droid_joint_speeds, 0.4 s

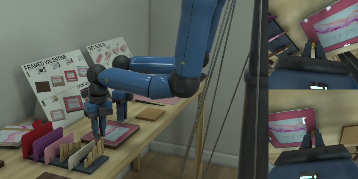R joints -32 5 89 0 -94 -145, 411 -11 847, 0 0 -100, -5 -100 0, 17. L joints -7 0 96 0 -95 145, 431 172 847, 0 0 -100, -67 -74 0, 17. Torso joints 777. Base. Camera -93 1279 1371, 32 -91 -28, -94 -33 0

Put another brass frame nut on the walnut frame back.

[0.00, 0.00, -0.03, 0.00, 0.02, 0.00, 0.89, 0.00, 0.00, -0.02, 0.00, 0.02, 0.00, 0.89, 0.000, 0.000, 0.000, 0.000]
